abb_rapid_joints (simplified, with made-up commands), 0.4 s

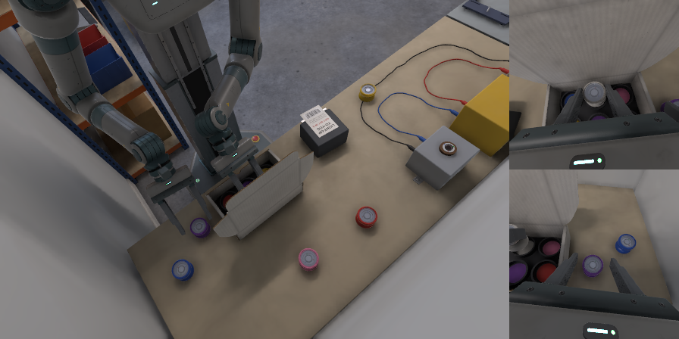R joints -28 16 -6 124 -7 -55 27, 402 -300 67, 66 -9 -75, -14 -99 0, 79. L joints -1 -7 -52 99 -38 -76 52, 463 -98 81, 67 1 -74, 1 -100 0, 55. Torso joints 916. Base. Camera 818 -243 908, -45 19 -87, 60 79 -14
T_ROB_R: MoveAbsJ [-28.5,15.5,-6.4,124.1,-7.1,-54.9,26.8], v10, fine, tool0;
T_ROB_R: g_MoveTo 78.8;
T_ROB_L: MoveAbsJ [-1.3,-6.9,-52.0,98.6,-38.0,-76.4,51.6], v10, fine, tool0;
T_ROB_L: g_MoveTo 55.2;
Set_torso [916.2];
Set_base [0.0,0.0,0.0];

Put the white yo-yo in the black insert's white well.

T_ROB_R: MoveAbsJ [-28.1,14.8,-6.7,119.7,-8.0,-51.0,27.1], v60, fine, tool0;
T_ROB_L: MoveAbsJ [-1.0,-6.2,-52.2,93.6,-38.2,-72.3,55.2], v80, fine, tool0;
T_ROB_L: g_MoveTo 49.5;
Set_base [0.0,0.1,0.0];
